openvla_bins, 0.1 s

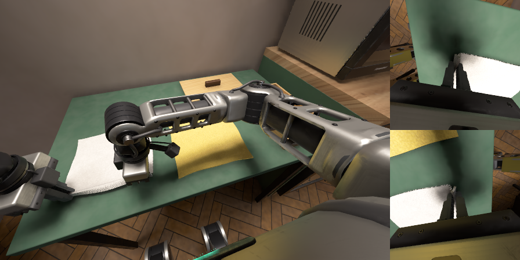R -148 128 405, -12 66 74, 26 74 -62, 7. L -335 167 370, 11 62 78, -25 -74 62, 7. Base. Head -17 49. Camera 414, 0 -66 -75

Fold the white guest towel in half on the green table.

128 123 124 127 128 128 18 128 123 124 126 129 127 5 128 128 128 128 128
